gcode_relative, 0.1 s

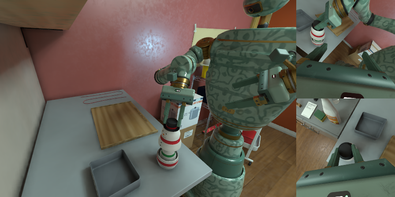R 535 -39 192, 49 30 -82, 52 -86 0, 36. L 372 69 295, 7 -83 -56, -92 -27 29, 110. Base. Camera 845 205 449, -58 -71 -41, -78 62 3

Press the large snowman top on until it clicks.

T1 G91 G1 X0.2 Y-0.3 Z-10.9 A0.0 B0.0 C0.0 S26.3
